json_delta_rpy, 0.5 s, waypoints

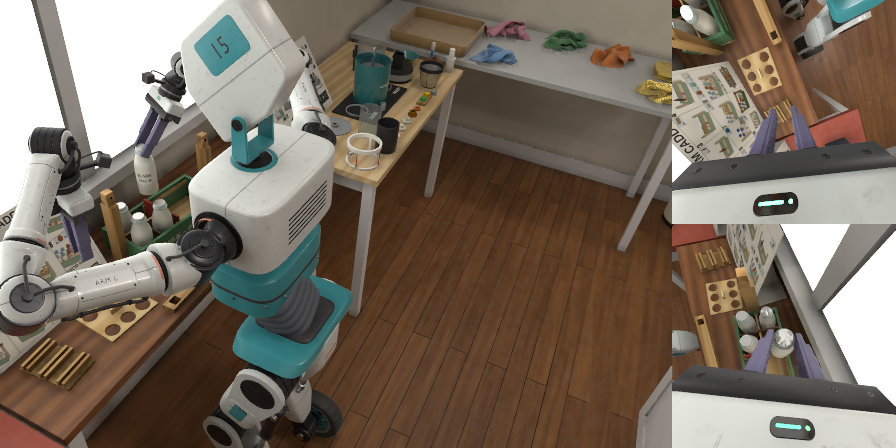R 519 -123 275, 26 50 -82, 89 -46 0, 38. L 311 290 322, 0 0 -100, -96 28 0, 26. Base. Camera -527 883 1184, 31 -70 -64, -89 -45 6

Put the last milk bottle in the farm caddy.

{"right": {"position": {"x": -9.2, "y": 46.0, "z": -23.7}, "rotation": {"roll": 0.1, "pitch": -0.2, "yaw": 6.8}, "grip": 0.22}, "left": {"position": {"x": -0.5, "y": 0.2, "z": 0.5}, "rotation": {"roll": 0.1, "pitch": 0.1, "yaw": 0.1}}}
